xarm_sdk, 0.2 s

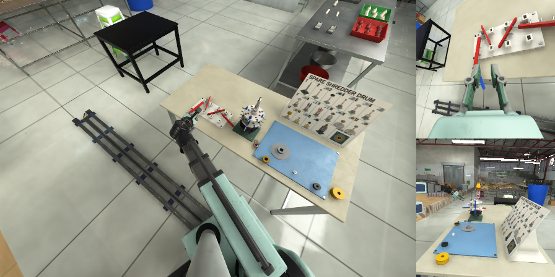R 195 711 130, 60 57 -56, 37 -82 -43, 22. Base. Camera -10 226 783, 26 42 -87, 85 -53 0
arm.set_servo_cartesian([194.7, 710.9, 129.9, -142.5, -44.8, -4.1])
arm.set_gripper_position(196)
base.move(0.0, 0.0, 0.0)

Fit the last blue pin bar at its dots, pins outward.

arm.set_servo_cartesian([159.4, 753.2, 82.8, -166.5, -51.7, 28.3])
